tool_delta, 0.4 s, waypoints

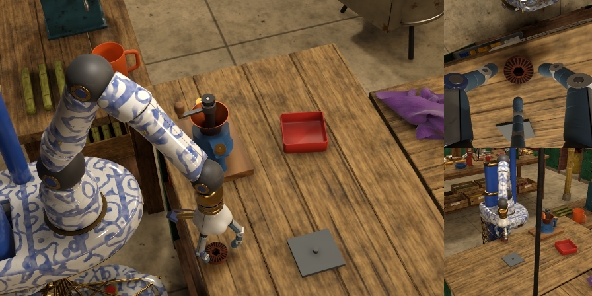R -91 1447 1003, 1 100 0, 50 -1 87, 71, tips 0 -43 147, 38 22 146, -38 22 146. Base. Camera 2295, -4 74 67, 100 5 0

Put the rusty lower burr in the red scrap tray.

R501502526500501501487t500509500i493496501m507496500 B500500500
